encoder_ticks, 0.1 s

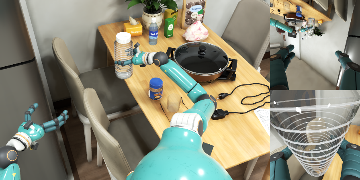R joints 2 60 47 100 -113 46 -94, 496 -659 1006, 93 -16 -34, -18 -98 -1, 81, tips 0 -50 145, 12 47 147, -12 50 147. L joints 80 35 -29 93 -70 49 52, 534 -105 1132, 3 -100 -9, 100 3 0, 112, tips 0 65 146, 12 -64 147, -12 -64 147. Torso joints 421. Camera -60 474 1955, 29 -67 -68, -92 -39 0
2070,2726,2583,3187,764,2576,983,81,0,-50,145,12,47,147,-12,50,147,2963,2448,1722,3103,1246,2600,2645,112,0,65,146,12,-64,147,-12,-64,147,421

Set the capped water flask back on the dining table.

2096,2712,2580,3133,638,2568,1057,66,0,-22,143,12,23,144,-12,26,145,2958,2447,1722,3102,1247,2600,2641,113,0,66,145,12,-64,147,-12,-65,146,423
